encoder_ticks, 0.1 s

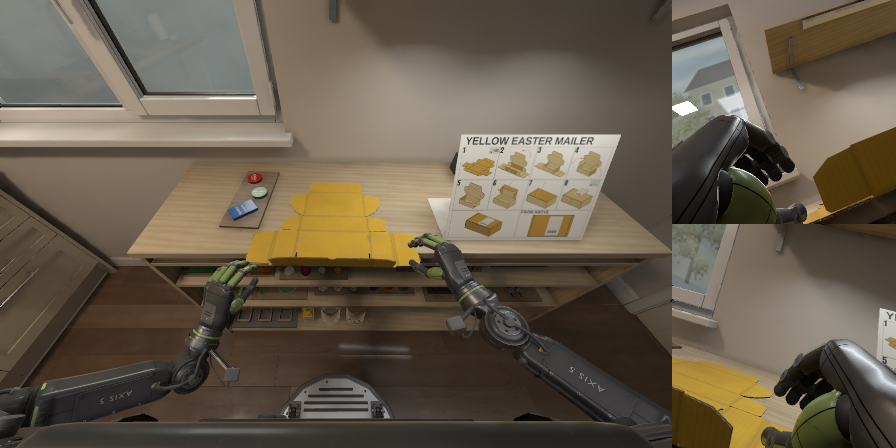R joints -20 57 -17 127 -62 -18 125, 416 -198 926, 62 49 -61, 70 -1 71, 30, tips 15 25 125, 21 70 125, 4 69 125, -12 70 122, -28 72 109. L joints 10 65 -75 112 -106 -69 153, 374 210 894, 86 -41 -31, -34 1 -94, 30, tips 15 -25 124, 21 -69 126, 4 -69 125, -12 -70 122, -28 -72 109. Torso joints 436. Base. Head 0 49. Camera 98 0 1402, 66 0 -75, 0 -100 0
1823,2697,1849,3496,1342,1847,3474,30,15,25,125,21,70,125,4,69,125,-12,70,122,-28,72,109,2162,2791,1193,3318,842,1260,3787,30,15,-25,124,21,-69,126,4,-69,125,-12,-70,122,-28,-72,109,436,0,0,2048,2047,2601

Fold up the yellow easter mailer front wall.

1754,2589,1932,3472,1052,1922,3659,29,15,25,125,21,70,125,4,69,126,-12,70,122,-28,71,109,2165,2783,1199,3288,841,1244,3801,30,14,-24,124,21,-69,126,4,-69,125,-12,-70,122,-28,-72,109,435,0,0,2048,2047,2600
